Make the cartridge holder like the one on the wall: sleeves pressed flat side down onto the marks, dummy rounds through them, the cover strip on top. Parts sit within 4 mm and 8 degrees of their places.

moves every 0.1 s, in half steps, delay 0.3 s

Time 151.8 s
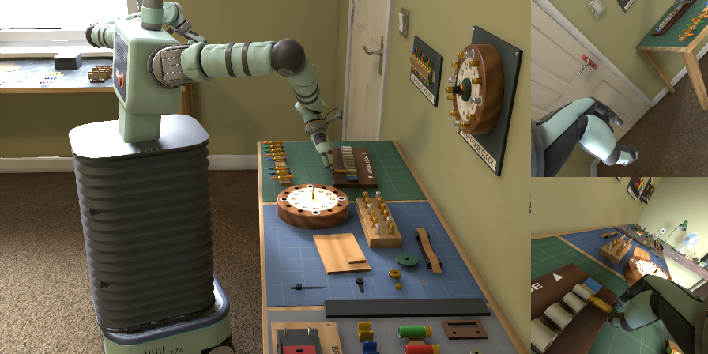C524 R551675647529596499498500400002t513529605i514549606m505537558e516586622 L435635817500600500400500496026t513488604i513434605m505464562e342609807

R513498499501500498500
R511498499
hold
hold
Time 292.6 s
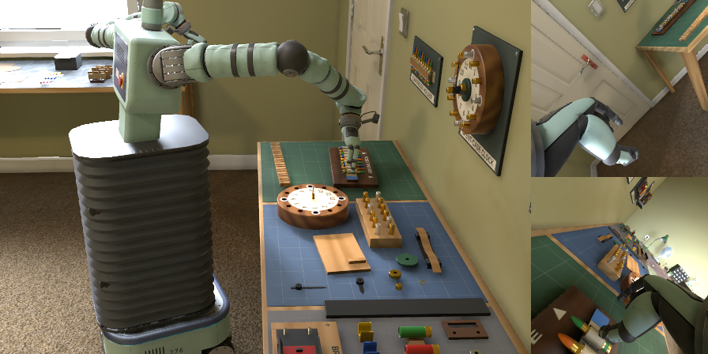C524 R565670640499599488489488401030t513510604i512569605m506537562e519588631 L435635817500600500400500496026t513488604i513434605m505464562e342609807

R488436497
R478432498
R468450497
R462472496
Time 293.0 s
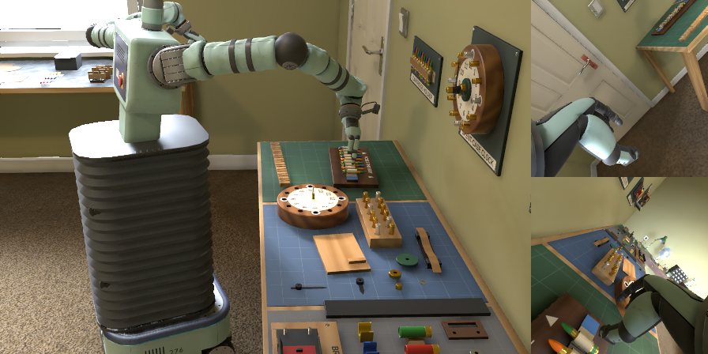C524 R564661640499599488489488401030t513510604i512569605m506537562e518583629 L435635817500600500400500496026t513488604i513434605m505464562e342609807

R474488495
R490494497
hold
hold
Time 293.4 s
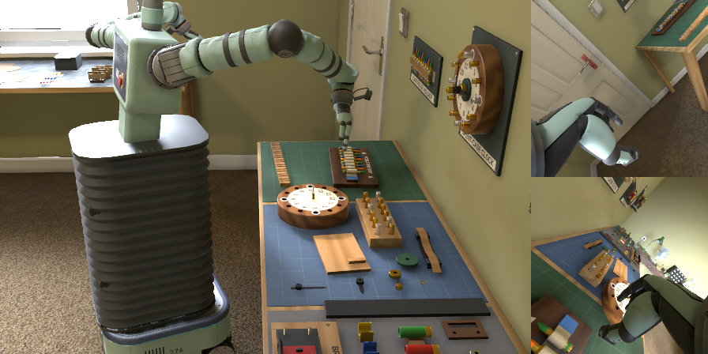C524 R558652639499599488489488401030t513510604i512569605m506537562e514574624 L435635817500600500400500496026t513488604i513434605m505464562e342609807

hold
B499494502
B497484504
B494472507
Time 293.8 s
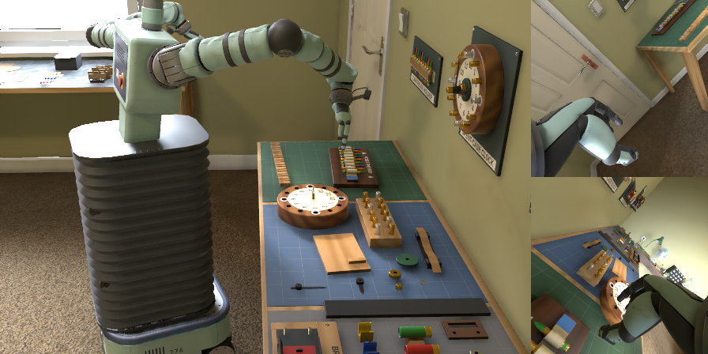C524 R557652639499599488489488401030t513510604i512569605m506537562e514574624 L435635817500600500400500496026t513488604i513434605m505464562e342609807

B492462510
B491453512
B490446513
B489442515
